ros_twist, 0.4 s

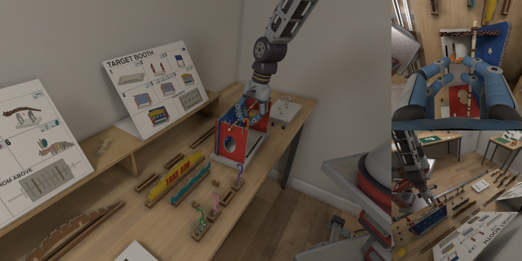R 421 -410 972, 13 -8 -99, 66 -74 14, 21, tips 18 -18 147, 18 19 146, -18 14 145, -18 -15 145. Base. Camera 783 238 1387, -20 -81 -55, -97 25 -2

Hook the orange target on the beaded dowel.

twist: {linear: {x: 0.012, y: -0.006, z: -0.002}, angular: {x: 0.00, y: 0.00, z: 0.00}}
gripper: {position: 0.006}
thumb: {thumb_x: 0.000, thumb_y: 0.000, thumb_z: 0.000}
index: {index_x: 0.000, index_y: 0.000, index_z: 0.000}
middle: {middle_x: 0.000, middle_y: 0.000, middle_z: 0.000}
ring: {ring_x: 0.000, ring_y: 0.000, ring_z: 0.000}
cmd_vel: {linear: {x: 0.000, y: 0.000}, angular: {z: 0.000}}
